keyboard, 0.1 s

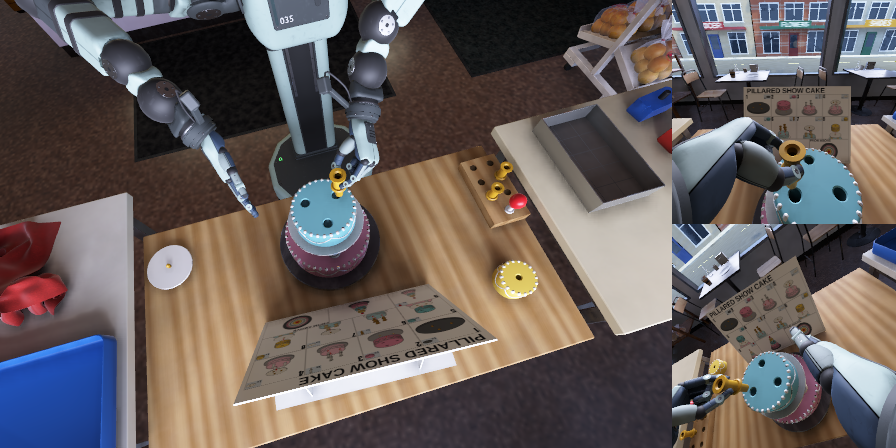R -156 486 328, 94 34 9, -13 57 -81, 25, tips 46 87 63, 22 121 81, 3 129 86, -15 122 82. L -19 518 322, -60 68 -43, -58 0 81, 9, tips 13 -24 104, 13 -52 105, 6 -37 54, -8 -36 48. Base. Camera 799, -5 91 40, 100 5 0

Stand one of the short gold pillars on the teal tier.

R> x1 L> a1 f1 x9
